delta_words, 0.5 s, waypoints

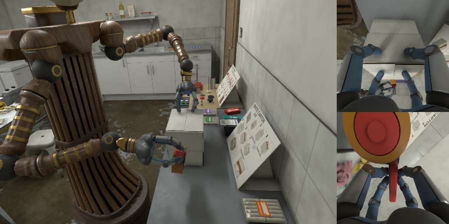R 8 521 687, 97 19 -13, 18 -98 -11, 23, tips 0 -22 177, 21 5 176, 5 20 176, -19 -4 175. L 69 568 1189, -7 85 -52, 79 37 49, 90, tips 0 55 179, 55 0 179, 0 -55 179, -55 0 179. Base. Camera 1544, -3 43 90, 100 7 0

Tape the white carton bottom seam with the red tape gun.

R left 11 down 4 away 15 tipaway 6 cw 1 tipright 12 close 15t502529479i468475475m478466475r532524476 L down 8 tipaway 2 close 1t500500500i498497500m508501501r499505501 B500500500
